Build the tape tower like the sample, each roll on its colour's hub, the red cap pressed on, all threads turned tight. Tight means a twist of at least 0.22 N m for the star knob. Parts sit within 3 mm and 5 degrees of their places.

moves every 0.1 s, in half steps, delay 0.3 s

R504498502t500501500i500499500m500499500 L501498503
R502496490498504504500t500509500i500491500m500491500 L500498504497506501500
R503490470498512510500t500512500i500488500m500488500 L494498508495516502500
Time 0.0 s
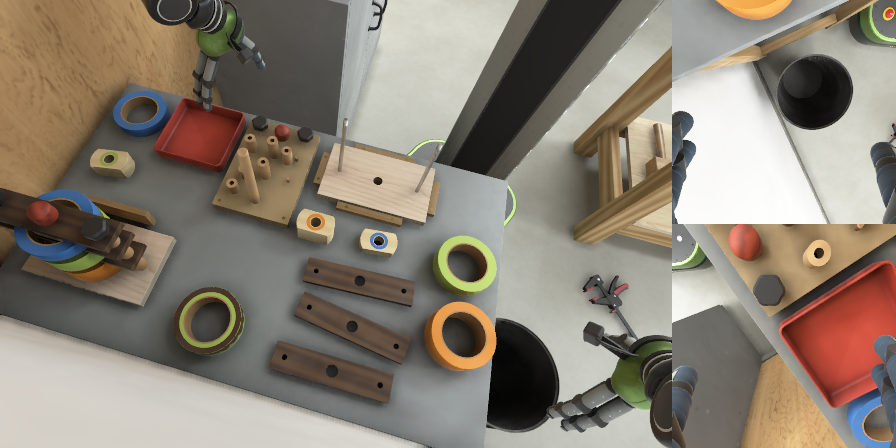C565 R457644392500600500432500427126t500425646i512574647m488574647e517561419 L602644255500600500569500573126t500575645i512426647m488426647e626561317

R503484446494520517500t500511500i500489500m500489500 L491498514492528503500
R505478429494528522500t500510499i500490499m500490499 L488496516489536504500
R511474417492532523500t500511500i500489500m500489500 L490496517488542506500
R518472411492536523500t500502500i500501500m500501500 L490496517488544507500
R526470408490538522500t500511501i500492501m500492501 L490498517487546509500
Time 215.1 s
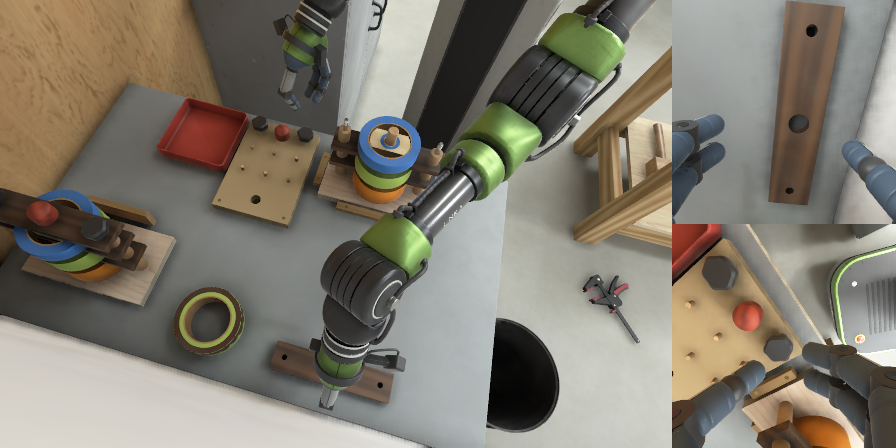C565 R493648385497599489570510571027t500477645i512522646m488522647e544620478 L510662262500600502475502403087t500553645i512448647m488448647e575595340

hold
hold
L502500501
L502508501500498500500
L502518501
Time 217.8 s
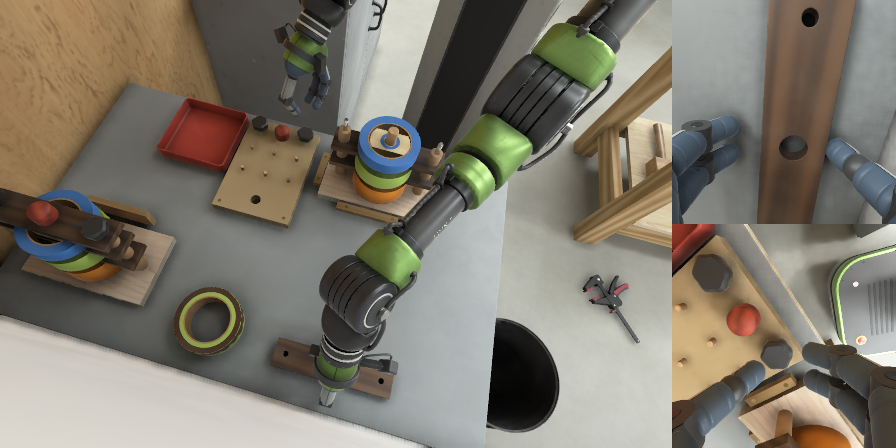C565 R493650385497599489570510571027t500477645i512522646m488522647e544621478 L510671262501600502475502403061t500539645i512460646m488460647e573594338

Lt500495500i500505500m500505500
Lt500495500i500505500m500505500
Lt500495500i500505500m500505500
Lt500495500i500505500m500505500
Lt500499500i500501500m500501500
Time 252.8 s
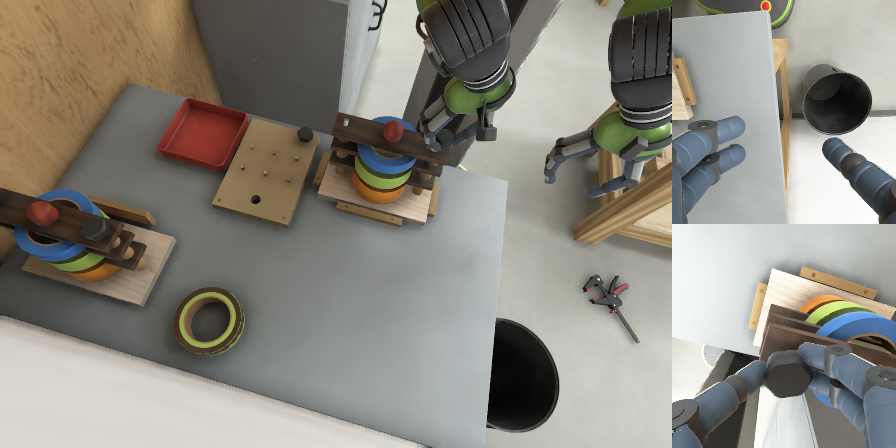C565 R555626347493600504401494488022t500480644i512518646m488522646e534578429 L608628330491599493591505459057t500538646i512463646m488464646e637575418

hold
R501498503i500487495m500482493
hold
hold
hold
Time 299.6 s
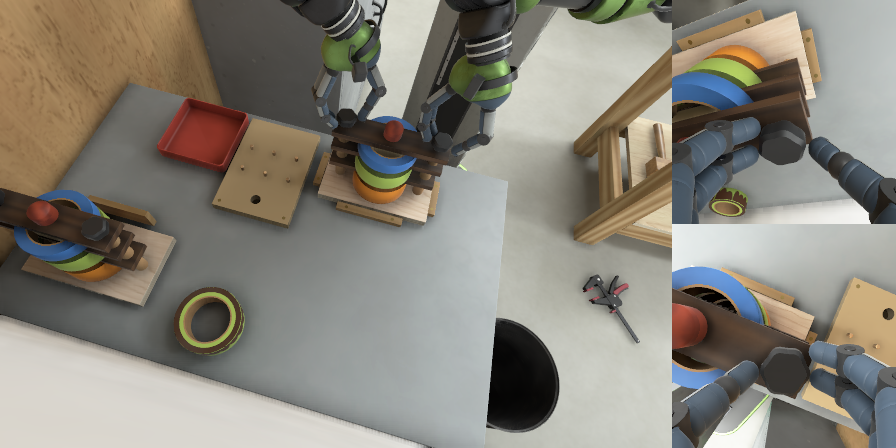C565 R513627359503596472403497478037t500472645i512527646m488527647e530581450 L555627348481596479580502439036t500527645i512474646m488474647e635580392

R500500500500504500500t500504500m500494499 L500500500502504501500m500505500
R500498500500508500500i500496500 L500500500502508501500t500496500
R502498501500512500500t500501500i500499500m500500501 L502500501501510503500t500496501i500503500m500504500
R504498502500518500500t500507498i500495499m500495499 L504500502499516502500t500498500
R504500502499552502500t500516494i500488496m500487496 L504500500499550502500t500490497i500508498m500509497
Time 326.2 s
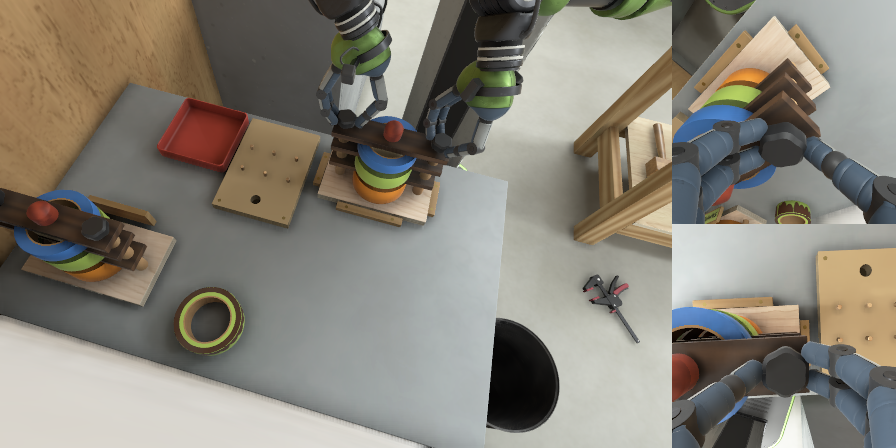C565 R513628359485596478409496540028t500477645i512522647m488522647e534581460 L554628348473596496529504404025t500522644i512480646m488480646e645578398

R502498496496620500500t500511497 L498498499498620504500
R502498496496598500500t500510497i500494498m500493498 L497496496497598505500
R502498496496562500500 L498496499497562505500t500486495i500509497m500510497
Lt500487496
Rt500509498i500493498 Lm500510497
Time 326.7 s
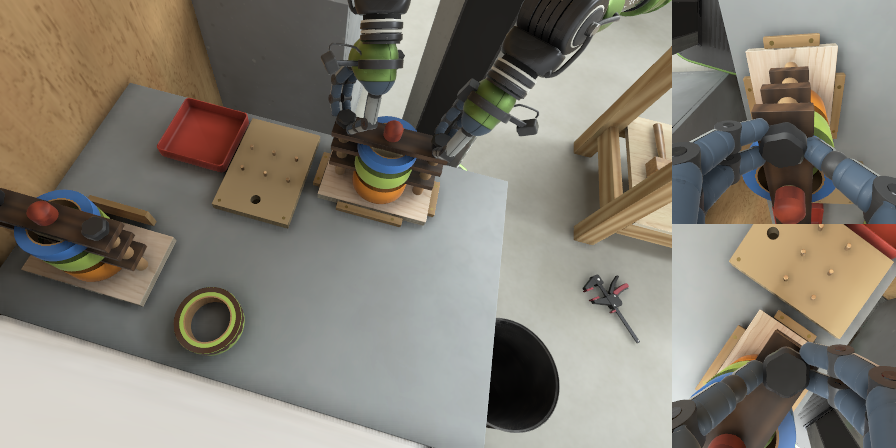C565 R513628358473596496472496596025t500478645i512521646m488521646e533580463 L554628348479596518446504416024t500522644i512480646m488480646e643577406

Lt500488496
Li500509497
Rt500507498 Lm500509497
Rt500506498i500494499m500494499
Rt500505499i500495499 L501496503500500500500t500489496
Rt500504499m500495499 L503496504
Rt500503499i500495499
Ri500496499m500496499
Rt500502499 Lt500487496m500510497
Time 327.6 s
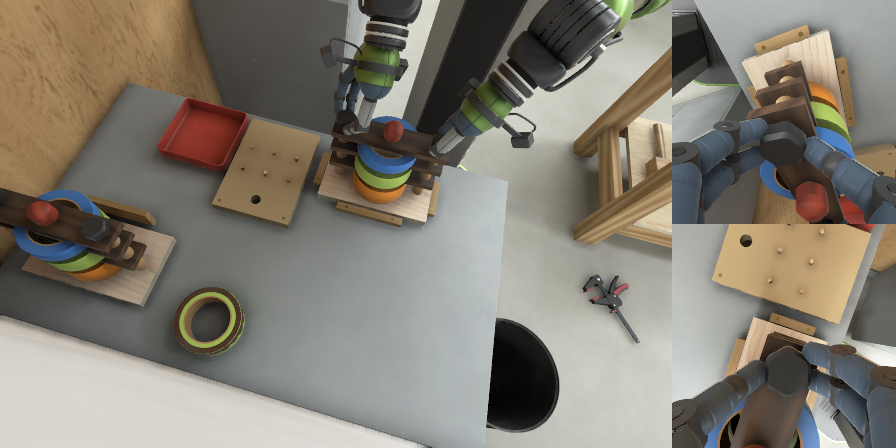C565 R513628358472596498484497599026t500479645i512522647m488522647e532580462 L554628348480596520436503423025t500522644i512480646m488480646e642577406

Ri500497499
Ri500496499
Rm500496499 Lt500490497i500507498m500507498
R501498503500496500500t500501500i500499500m500499500 L501496503500496500500t500497499i500502499m500502499
R501498503500488500500t500499500i500501500m500501500 L501496503500488500500t500501500i500499500m500499500
R500500504500456500500t500498500i500502500m500502500 L505496504501456498500t500502500i500498500m500498500
R499500506502424501500t500496500i500503500m500504500 L505498504501424498500t500503500i500497500m500497500
R500500509500396500500t500496500i500504500m500504500 L506498507501398498500i500497500m500497500
R501498507500382500500i500503500 L504500506498384499500
R500498504498374499500t500497500 L502498505497376501500
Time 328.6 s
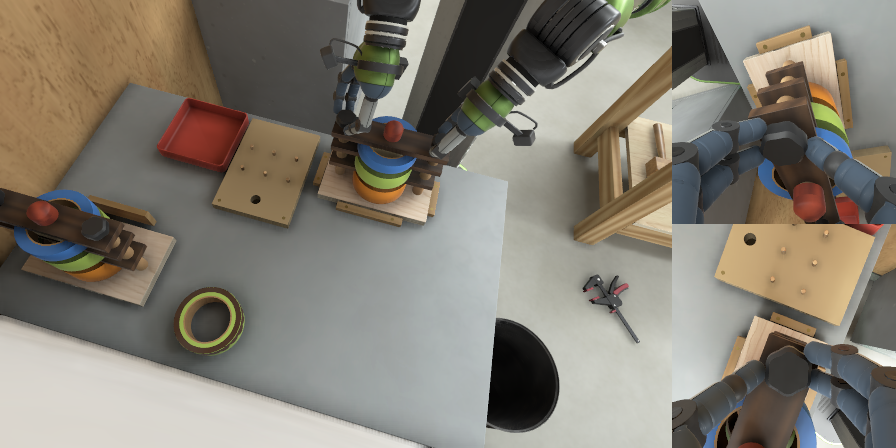C565 R513628358473596495472497596029t500477645i512524647m488524647e533580464 L554628348478596518447504416029t500525645i512478646m488478646e645577406

R499498502498366499500 L499498502497368501500
R497498501499362497500 L499498502497364501500
R496498500499360497500 L496498503498362499500
R495496502499380497500m500499500 L498498504498382499500i500498500m500498500
R496498503501422498500 L498496504499422497500t500501500
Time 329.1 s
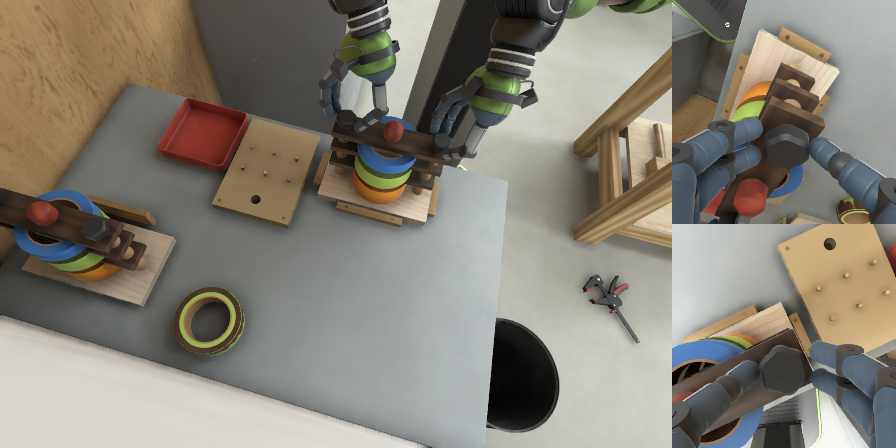C565 R513628359485596477409496541038t500472645i512527647m488528647e534581459 L555628349473596497528504404034t500527645i512476646m488476646e645578397

hold
hold
Lm500499500
R504498502
hold
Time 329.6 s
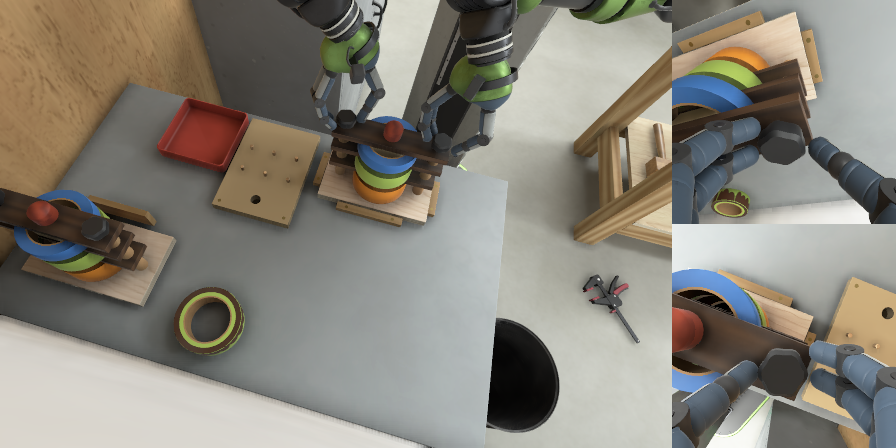C565 R513628359503596472402497478038t500472645i512527647m488527647e530581449 L554627348481596480579503439036t500527645i512474646m488474646e635580392

Lt500500501
L498502499
L498502499
hold
hold
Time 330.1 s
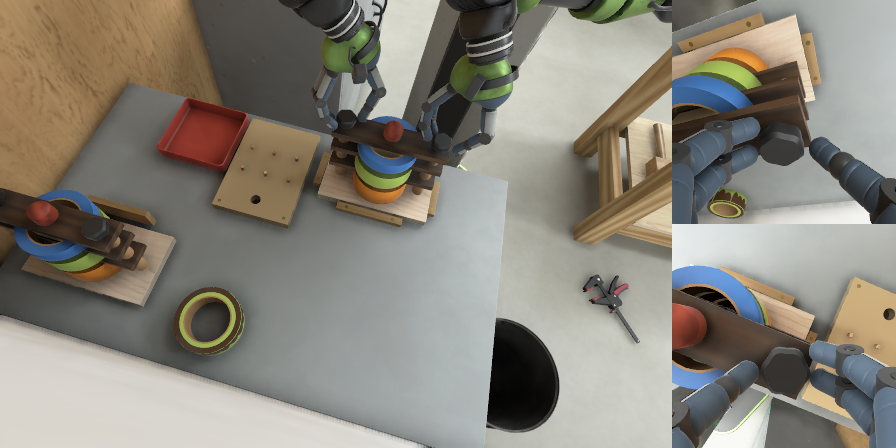C565 R513628359503596473402497478037t500472645i512527647m488527647e530581449 L555628349481596480580503440037t500528645i512474646m488473646e634580392

hold
hold
R502498501500504500500t500505500i500494500m500494500 L502500501499504502500t500495500i500504500m500505500
R504498502500508500500 L504498502499508502500
R503498504500510500500 L504498502499510502500t500495500
R503498504500518500500t500503499i500497499m500497499 L504498502500518500500t500497499i500501500m500502500
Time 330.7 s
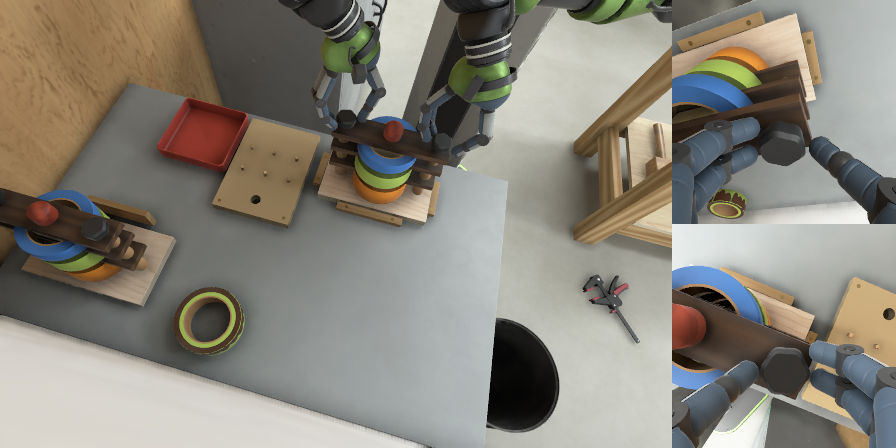C565 R513628359503596473402497478036t500473645i512526647m488526647e530581449 L554628348481596480579503439036t500527646i512474646m488474646e634580392

R504500502499550502500t500507498i500495498m500494498 L502500501500550500500t500491497i500506499m500506498
R504500500499590502500t500507498i500494498m500494498 L503500499500588500500t500485494i500510497m500511496
R505498498499620502500t500508498m500494498 L501500498499618502500i500511496m500512496
R505498498498632499500t500509497i500494498m500493498 L501498498499628502500t500486495i500510497
R505498498498630499500t500511497i500493498m500492498 L501498498497628501500m500511497
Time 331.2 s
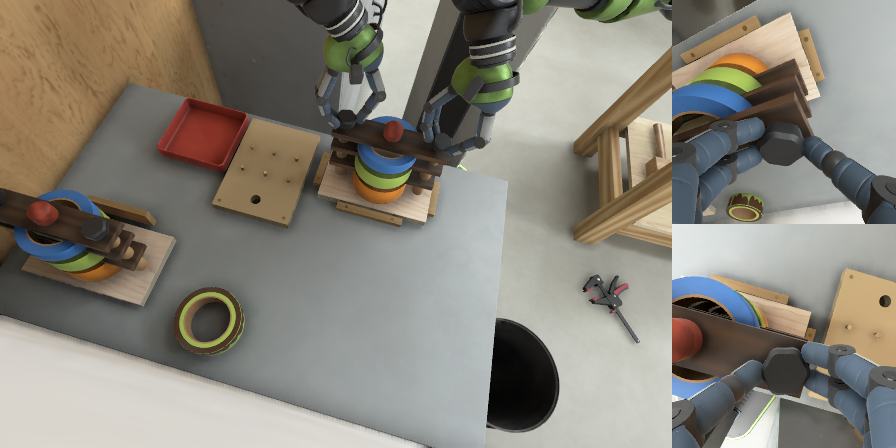C565 R513628359495596473400496504026t500477645i512521646m488521646e532581454 L555628348476596486562504421026t500521645i512478646m488478646e640579394

R504498497496628500500t500509497 L501498498497626501500t500485495m500511497
R502498496497624501500t500509497i500492498 L500498500497622501500
R502498496497620501500t500508498i500493498m500493498 L498498499498620504500
R502498496496598500500t500505499i500496499m500495499 L498496499498598504500
R502498496496562500500 L498496499498562504500t500486495i500507498m500509497
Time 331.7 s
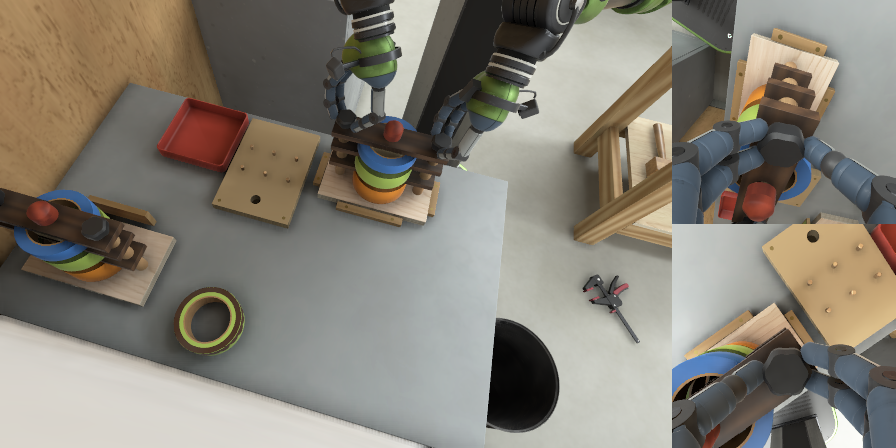C565 R513628359475596488443495582025t500478645i512521646m488520646e534580464 L554628348475596511476504403025t500521645i512480646m488479646e646577404

Lt500487496
R502498501t500506498i500494498m500493498 L501498503499508502500t500488496i500507498m500509497
L501498503t500492498i500504499m500505499
Rt500507498i500493498m500492497
Rt500505498i500495498m500494498 Lt500493498i500503499
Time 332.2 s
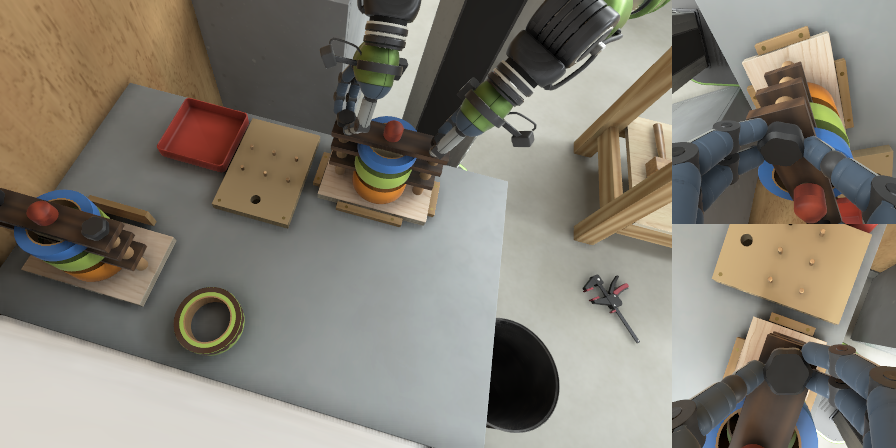C565 R513628358472596498484497599026t500478645i512521646m488521647e532580463 L554628348480596519437503422025t500521645i512480646m488479646e642577406

R502498501500496500500t500501500i500498500m500498500 L501498503500496500500t500497499i500501499m500502499
R501498503500486500500t500499500i500501500m500501500 L503498504500488500500t500501500i500499500m500499500
R502498505500456500500t500498500i500502500m500502500 L505498504500458500500t500502500i500498500m500498500
R501500507502424501500t500496500i500503500m500503500 L504500506501424498500t500503500i500497500m500497500
R501500507500396500500t500496500i500503500m500504500 L504500506501398498500t500503500i500497500m500497500
R499498506500382500500m500503500 L504498506500384500500
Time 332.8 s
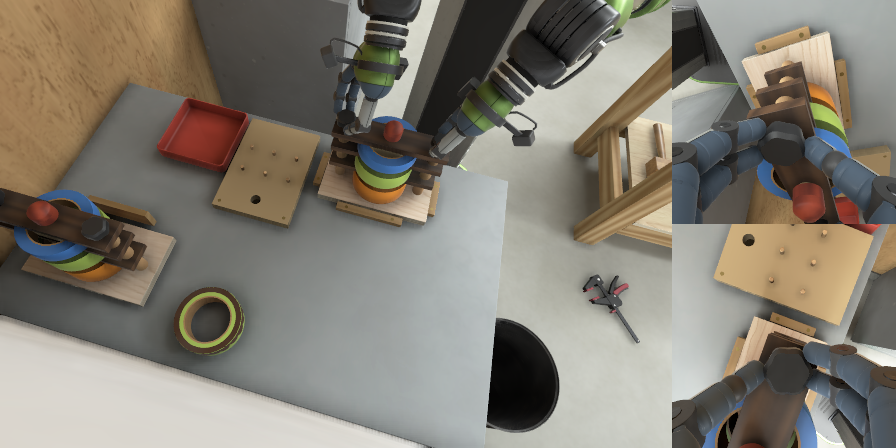C565 R513628358472596496476497597028t500477645i512523647m488523647e532580463 L554628348479596518443503418029t500524645i512478646m488477646e643577406

R498498504499374497500i500502500m500503500 L503498504497376501500
R499498502498368499500 L501496503497370501500t500500499
R497498501499364497500t500499501m500501500 L499498502497366501500
R496498503499362497500 L496498503497364501500
R495498502501380498500 L498498504498382499500t500501501i500499501m500499500
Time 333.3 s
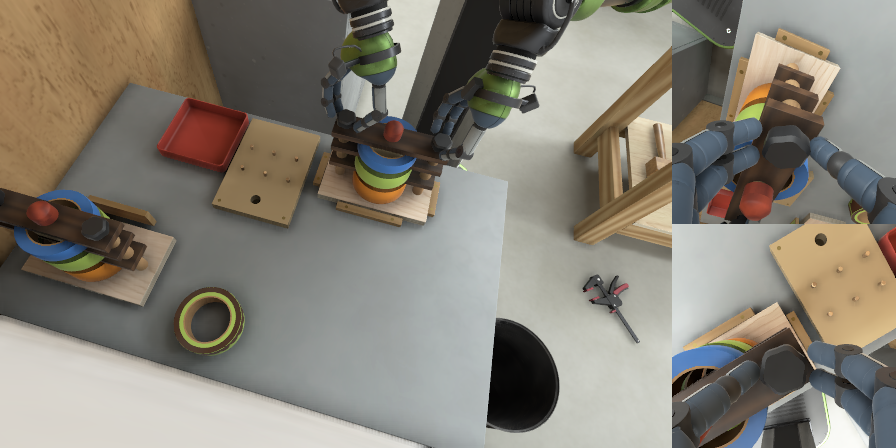C565 R513628359483596478413496549036t500473645i512526647m488527647e535580462 L555628349473596499519504402035t500527645i512475646m488474646e647577399

R496498503501422498500 L498498504500424500500t500501501i500498501
L499498502501464498500
R503498504 L501498503i500499500
hold
hold
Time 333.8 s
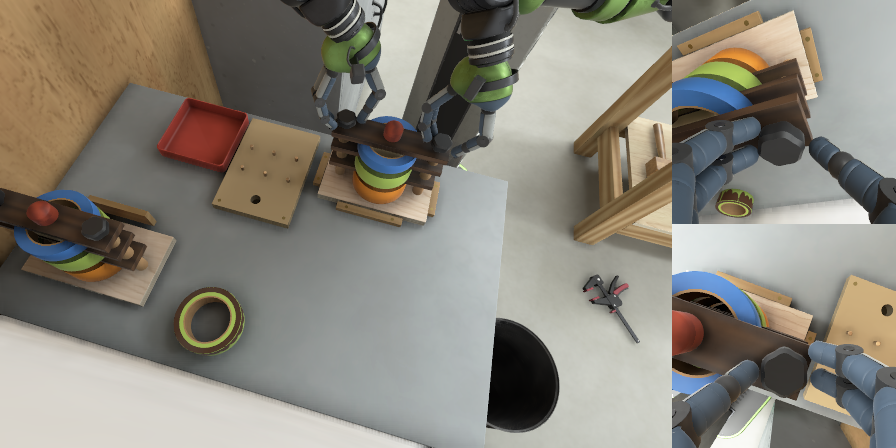C565 R513628359503596472402497479037t500472646i512527647m488527647e530581449 L554628348480596480579503439037t500528645i512474647m488474646e635580392

hold
hold
R500500500500504500500t500506500i500495500m500494500 L500500500500504500500t500495500i500505500m500505500
R502500501499506502500 L502500501500506500500
R504498502499510502500i500495500 L504500502500510500500t500495500i500505500
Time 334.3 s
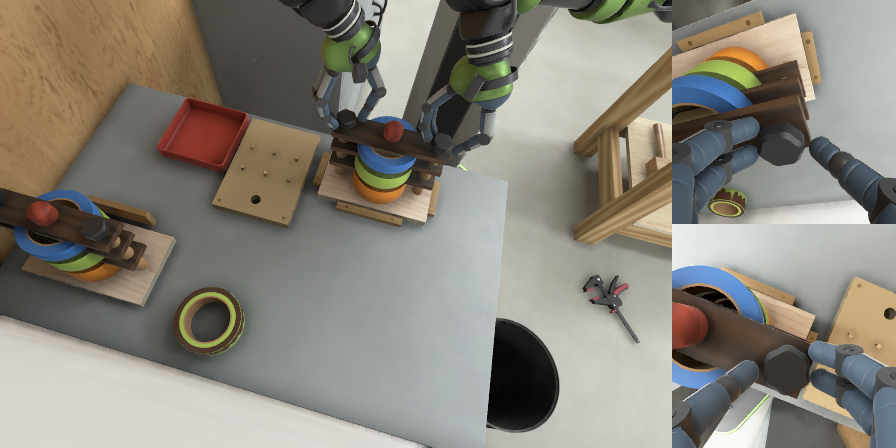C565 R513628359503596473402497478037t500472646i512527647m488527647e530581449 L555628348481596480579503439037t500528645i512473647m488474646e635580392

R504498502499518502500t500506498i500496499m500496499 L504500502500518500500t500497499i500502499
R502500501500550500500t500502500i500498500m500498500 L502500501502550501500t500491497i500507498m500507498
R503500499500588500500 L501500498502586501500t500485494i500511496m500512496
R504498500500618500500t500501500 L502498496499614502500m500512496
R505498498497630501500t500503499 L502498496499626502500t500485495i500511497m500513496
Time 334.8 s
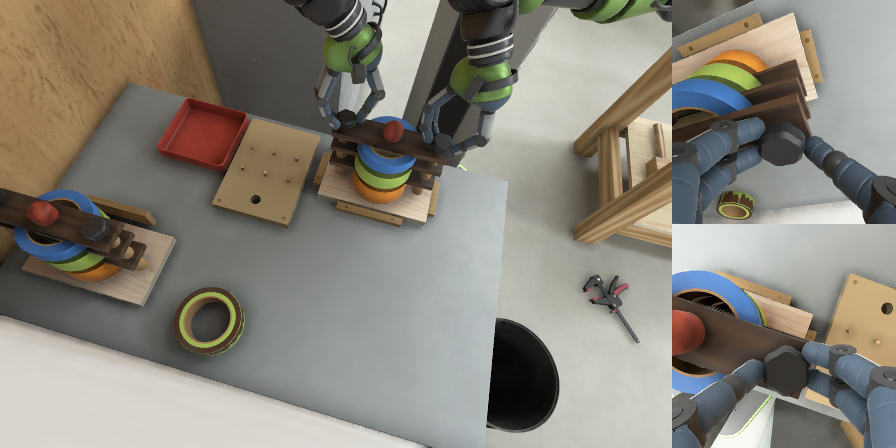C565 R513628359499596473401497490027t500477646i512522647m488522647e531581451 L555628348479596483572503431027t500522645i512478646m488477647e637580393

R505498498497630501500m500498499 L501498498496628503500
R504498497497628501500m500497499 L500498500499628502500m500514496
R504498497496624500500 L498498499498622504500m500513496
R502498496496620500500m500496499 L498498499498618504500t500486495i500508498m500511497
R503496495496594500500t500503499 L496496498496592505500i500506498m500510497
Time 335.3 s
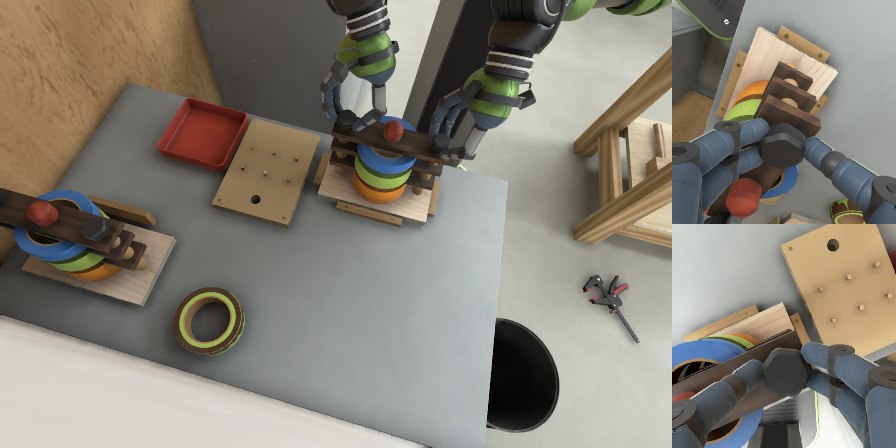C565 R513628359478596484429495570027t500477646i512521647m488523647e534580463 L554628348473596506494505400025t500522645i512481646m488479646e647577402

R502496496496556500500 L498496499496556503500t500487496m500509497
R503496499497524501500i500498499m500495498 Lt500488496i500506498
Rm500493498 Lt500491498i500505499m500507498
Lt500492498i500504499m500507498
Rm500492498 Lt500491498i500505499m500508498
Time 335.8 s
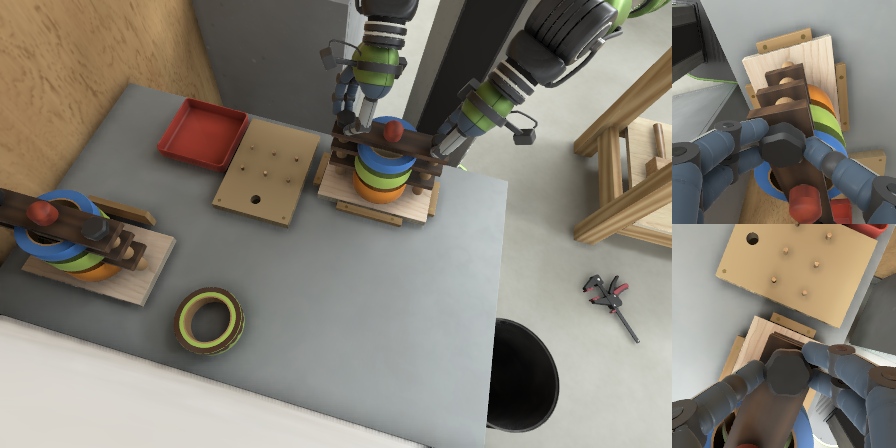C565 R513628358472596497480497598027t500478645i512522647m488524647e532580463 L554628348480596519440503420025t500522645i512480646m488479646e643577406

Lt500492498i500504499m500507498
Rm500491497 Lt500493498i500503499m500506498
Ri500497499 L503498504t500494498
Rm500490497 L504496506m500505498
Li500503499
Rm500490497 Lt500492498m500506498
Ri500497499m500489497 Lt500489497i500505499m500507498
Lt500487495i500506498m500509497
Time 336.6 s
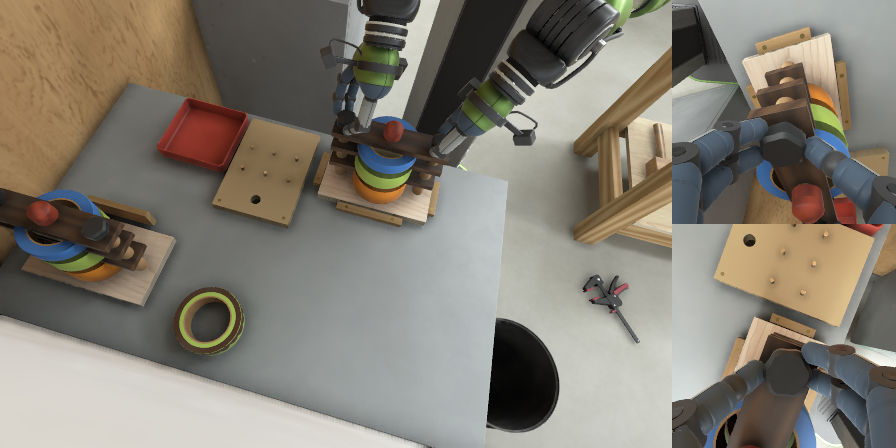C565 R513628358472596498481497598027t500478645i512521647m488523647e532580463 L554628348480596519440503420026t500523645i512480646m488479646e643577406

Rm500488497
R501498503 L501498503t500488496
hold
Ri500497499m500488496
R502498501i500497499m500488496
Rt500499500i500501500m500492497 Lt500491497i500504499m500507498
R503498499500496500500t500496500i500505500m500495497 L503498504500498500500t500496499i500502499m500503499
R503498499500490500500t500495500i500506500m500496497 L503496504500490500500t500501500i500499500m500499500
R504498502500460500500t500495500 L504498506502462501500t500502500i500498500m500498500
R502498505501428498500t500497500i500503500m500496498 L506498507503430499500t500503500i500496500m500497500
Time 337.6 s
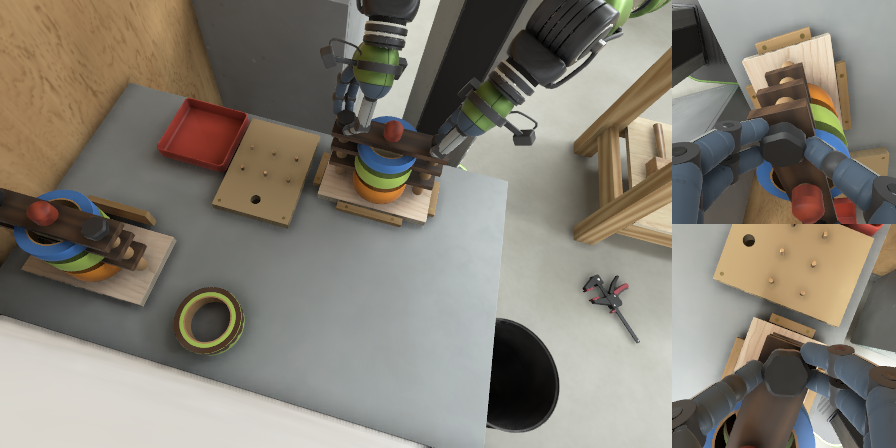C565 R513628359472596498481497598027t500477646i512521646m488522647e532580463 L554628348480596519440503420026t500523645i512480646m488479646e643577406

R501498507501398498500t500499500m500497498 L506498507501402498500m500497500
R499498506500382500500m500499499 L505498504498386499500
R500498504498374499500m500501500 L503498504497376501500
R499498502498368499500m500504501 L501498503497370501500
R497496501499364497500m500505502 L498498504497366501500
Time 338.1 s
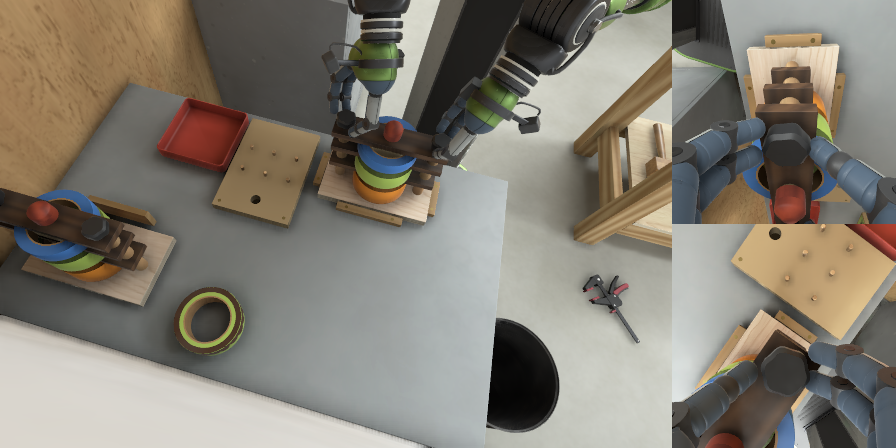C565 R513628359475596488443496582035t500472646i512527646m488521644e534580465 L555628349475596511476505403034t500528645i512477646m488476646e648576403

R496498503501362498500m500505502 L496498503498364499500i500499500m500499500
R496498503501382498500 L498498504498384499500i500498500
R498498504501424498500 L498498504501426498500t500501500m500499500
L500498504501466498500i500498500m500499500
hold
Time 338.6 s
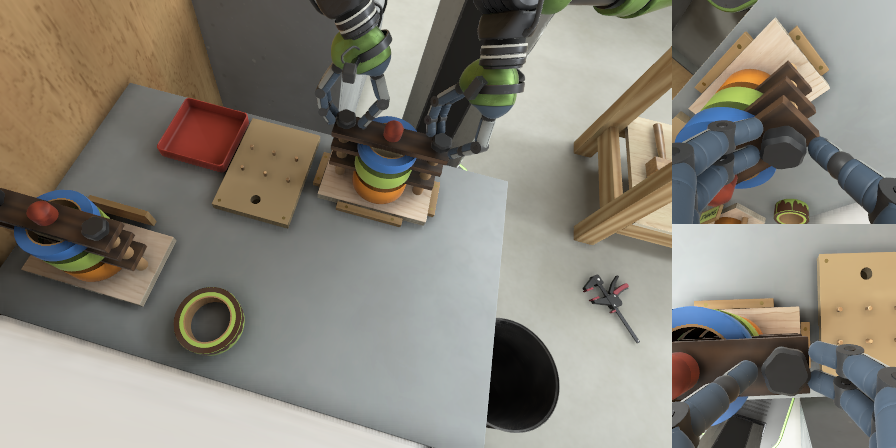C565 R513628359496596472400496502037t500472646i512527646m488526646e532581452 L555628349476596485563504423034t500527645i512476646m488475646e639579393

R503498504
hold
hold
hold
L498500499
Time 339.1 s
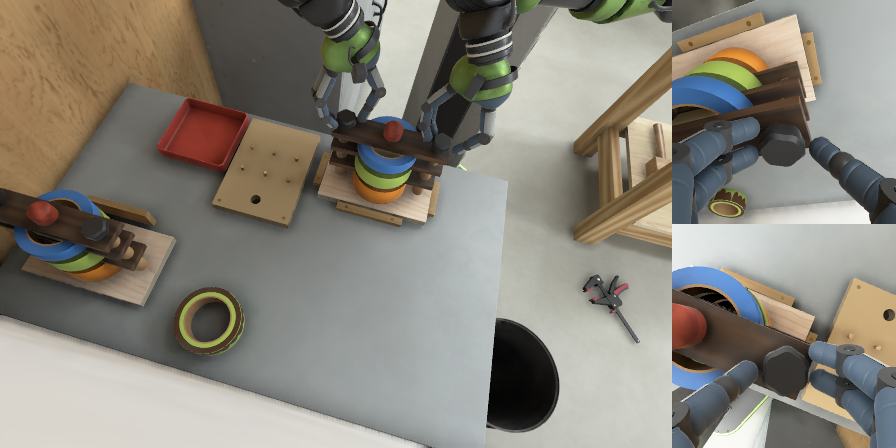C565 R513628359503596472403497478038t500472646i512527646m488527646e530581449 L555628349481596480580503439037t500528645i512474646m488474646e635580392

L499500497
hold
L502500501
hold
hold
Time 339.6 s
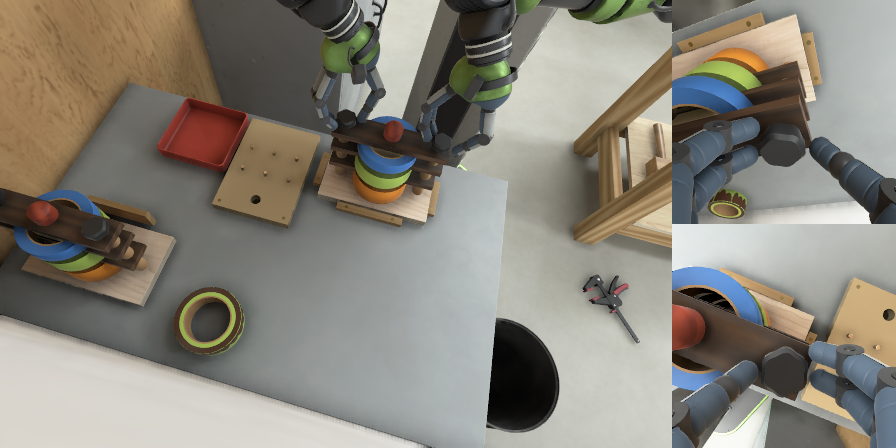C565 R513628359503596472402497478038t500472646i512527646m488527646e530581449 L555628348481596480579503439037t500528645i512474646m488474646e635580392

R501500503500504500500t500505500i500495500m500495500 L502500501500502500500t500496500i500504500m500505500
R501500503500506500500 L502498501500506500500
R503500504500510500500t500505500 L502498501499508502500
R504498502500518500500t500503499 L502498501499516502500t500501500i500499500m500501500
R504498500500554500500t500511497i500493498m500493498 L502500501500548500500t500494498i500504499m500505498
R505500498502594501500t500516494i500489496m500488496 L503500499500584500500t500485495i500511497m500512496
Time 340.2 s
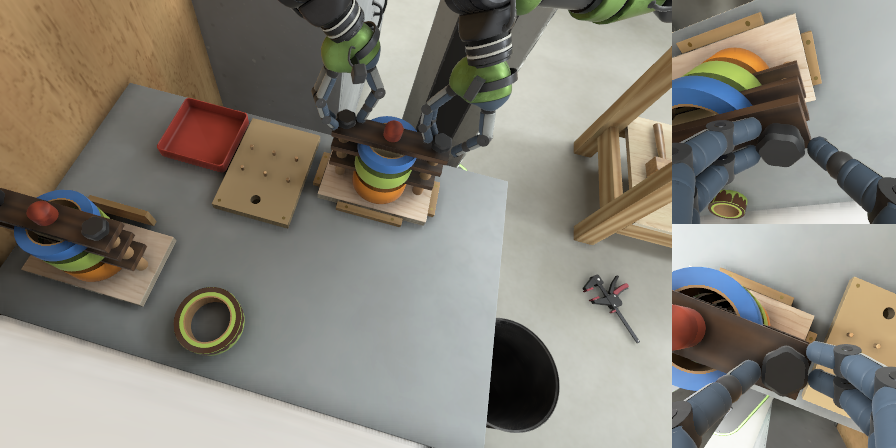C565 R513628359503596472402497480030t500476646i512523646m488523646e530581450 L555628348481596481578503438031t500525645i512476646m488476647e635580393

R505498498499626502500i500489496 L504498497500612500500t500477490i500518494m500518493
R505498498499638502500t500515495i500489497m500488497 L504498497499624502500t500477490i500518494m500520493
R505496498497638501500t500514495m500489497 L501498498497624501500t500477490
R504496497497634501500i500490497m500490497 L501498498497620501500t500480492i500515495m500518494
R502498496496630500500t500512496i500491497 L500498500497616501500t500481493i500513496
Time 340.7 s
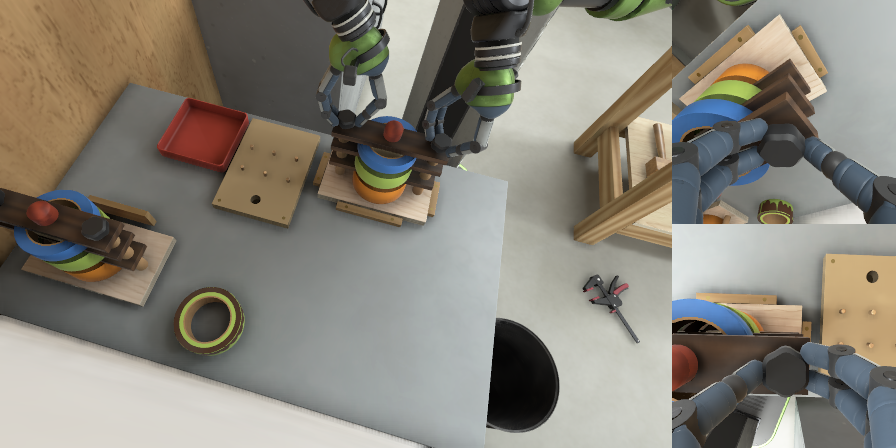C565 R513628359487596477406496533025t500479645i512520646m488521646e534581460 L555628348474596493541504409024t500521643i512480645m488479646e645578397

R502496496496626500500m500491497 L498498499498614504500t500482494i500512496m500516495
R502496496493604501500t500511497i500492498 L498496499498594504500t500483494m500515495
R502496496495566502500m500492498 L498496499498560504500i500511497m500514496
Lt500484495i500510497m500513496
Rt500510497 Lt500485495
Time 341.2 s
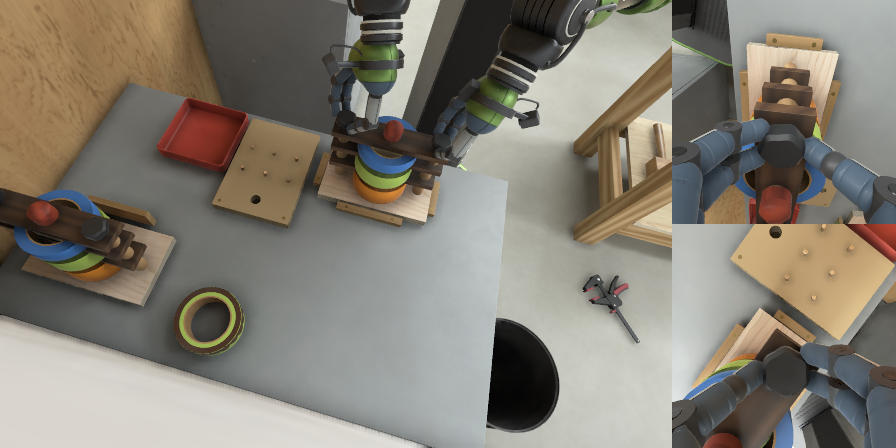C565 R513628359473596497472495596025t500479645i512520646m488521646e532580463 L554628348477596515459504409024t500521644i512481645m488480646e645577406

Rt500509497i500492497 L501498503i500510497m500512496
Rt500508498i500493498 Lt500487496i500509497
Rt500506498i500495498m500494498 Lt500490497i500506498m500508497
R501498503498498499500t500502500i500498500m500498500 L501498503500498500500t500497499i500502499m500503499
R503498504500488500500t500499500i500501500m500501500 L503498504500488500500t500501500i500499500m500499500
R502498505501454498500t500498500i500502500m500502500 L504500506500458500500t500502500i500498500m500498500
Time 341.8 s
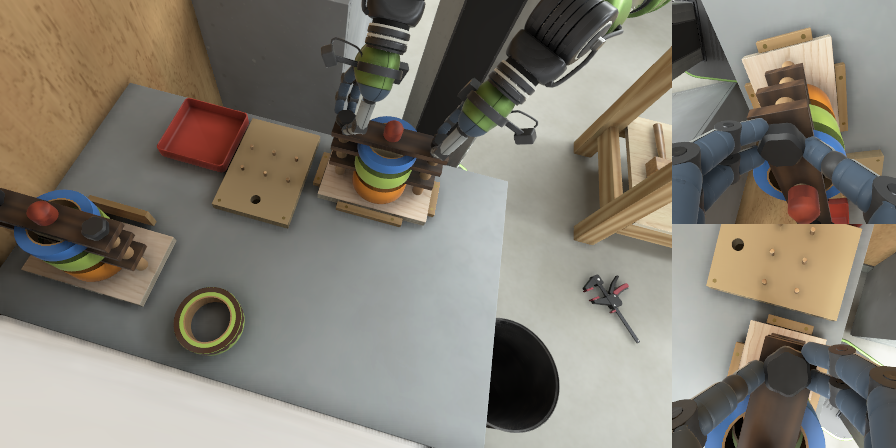C565 R513628358472596501491497600026t500479645i512522646m488522646e532581462 L554628348479596518443503418024t500521644i512480646m488479646e643577406

R501500507503416499500t500497500i500503500m500503500 L506500507500426500500t500503500i500497500m500497500
R500500509501388498500t500497500i500503500m500504500 L506500507500400500500i500497500m500497500
R501498507498374499500m500503500 L504498506500388500500t500501500
R500496504496366498500 L500496504497380501500
R499496502496360498500 L498496504497376501500
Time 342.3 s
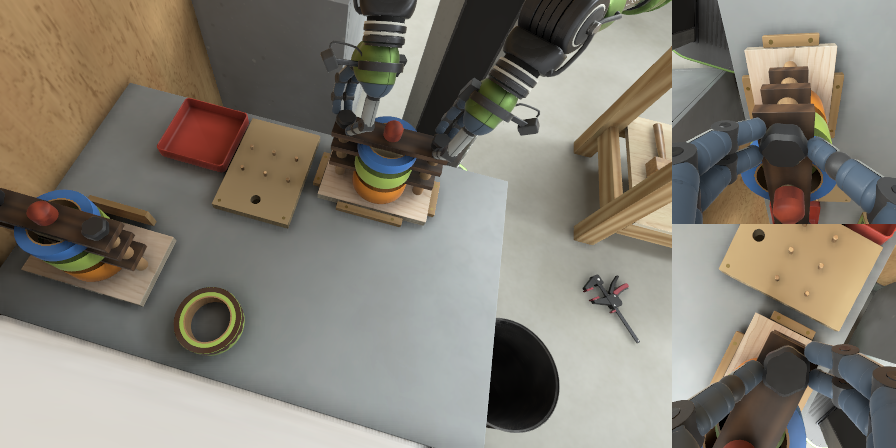C565 R513628359474596492455495589032t500475645i512525647m488525647e533580464 L555629348474596511474504404032t500526644i512477646m488476646e647576405

R497498501498356499500t500499500i500501500 L498498504498372499500
R497498501499354497500 L496498503500370500500i500498500m500499500
R496498503501378498500t500498500 L498498504500392500500t500501500
R497498501501424498500 L498498504500432500500t500501501m500498500
L501498503501470498500t500502501i500498500m500499500
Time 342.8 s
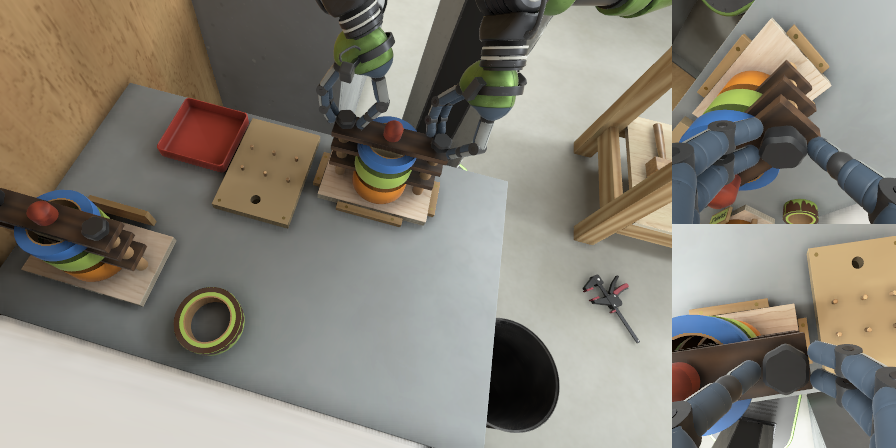C565 R514628359493596473401496511036t500474645i512526647m488527647e533581456 L555628348475596487558504419033t500526644i512476646m488475647e641579395

R503498504
R505498504502498501500
hold
L502500501500500500500
hold
